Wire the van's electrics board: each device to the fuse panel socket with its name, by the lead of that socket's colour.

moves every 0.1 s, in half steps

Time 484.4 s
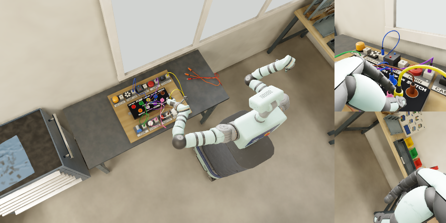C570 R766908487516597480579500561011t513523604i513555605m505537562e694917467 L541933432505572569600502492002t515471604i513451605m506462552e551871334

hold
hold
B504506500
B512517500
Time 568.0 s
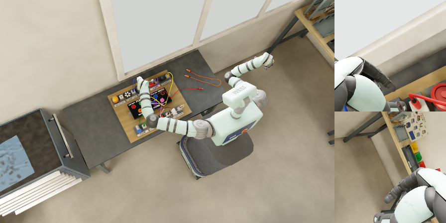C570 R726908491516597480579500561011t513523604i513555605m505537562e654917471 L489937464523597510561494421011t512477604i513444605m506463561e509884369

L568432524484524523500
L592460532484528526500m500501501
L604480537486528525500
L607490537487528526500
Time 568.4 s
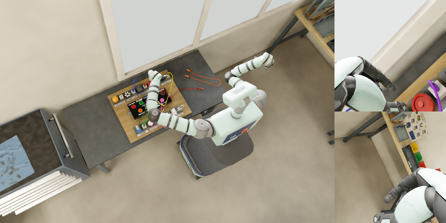C570 R726908491516597480579500561011t513523604i513555605m505537562e654917471 L509930471504600496544495411010t512477604i513444605m506463562e511877376

L608496536489528527500
L608498536491528527500
L609498534493528529500
L609496534493526529500e536494573
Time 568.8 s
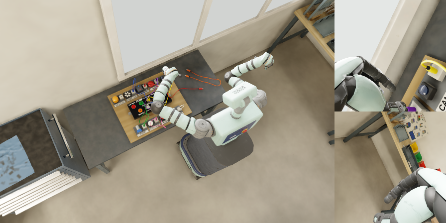C570 R726908491516597480579500561011t513523604i513555605m505537562e654917471 L529930478483598491528496404010t512477604i513444605m506464562e516877390

L608498533494526530500e543492577
L608498533496528529500
L608500533499528528500
L606500532500526530500
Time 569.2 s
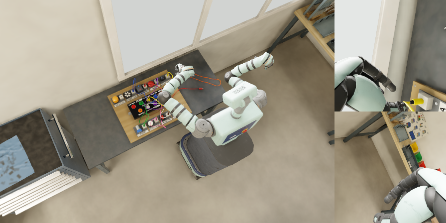C570 R726908491516597480579500561011t513523604i513555605m505537562e654917471 L552930486460591494508497400010t512477604i513444605m506464562e527875406

L605506530500526530500
L602514530501526528500
L593532528504526528500
L582560520506528529500
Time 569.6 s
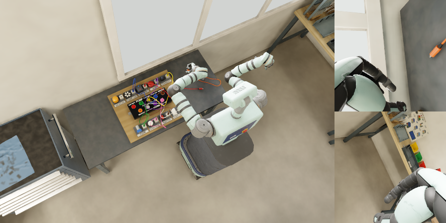C570 R727908491516597480579500561011t513523604i513555605m505537562e654917471 L576935494438578507486498401010t512477604i513444605m506464562e543879421

L559578513508526526500e555550531
L531582504508520521500e538550515
L510572498505514513500e522546506
L501552496502508507500
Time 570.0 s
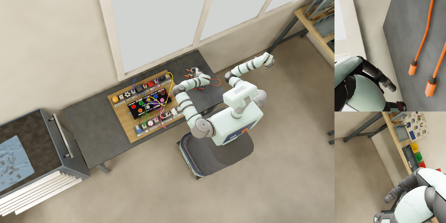C570 R726909491516597480579500561011t513523604i513555605m505537562e654917470 L582952496429568519473499404010t512477604i513444605m506464562e552889425

L498528496
L498510496
L500500497
hold
hold
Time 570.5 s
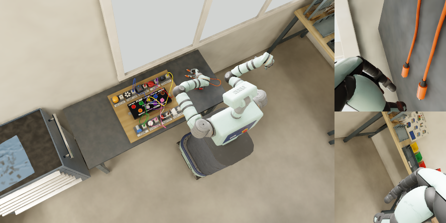C570 R727908491516597480579500561011t513523604i513555605m505537562e654917471 L582955496429567520472499404010t512477604i513444605m506464562e553892425

hold
hold
L496498496
hold
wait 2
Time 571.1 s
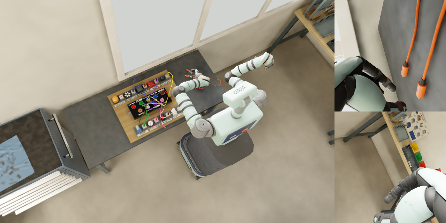C570 R726908491516597480579500561011t513523604i513555605m505537562e654917471 L582955496429567520472499404010t512477604i513444605m506464562e552892425

L498508496501502499500
L498520496
L497532497500502497500
L497538497501502496500
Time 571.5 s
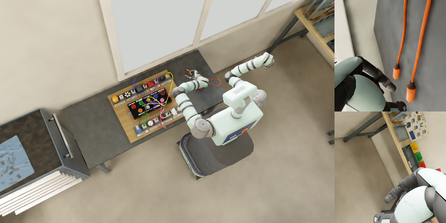C570 R727908491516597480579500561011t513523604i513555605m505537562e654917471 L582961496430568521471500404010t512477604i513444605m506464562e552895424

L497532497
L500522497
L500512497
hold
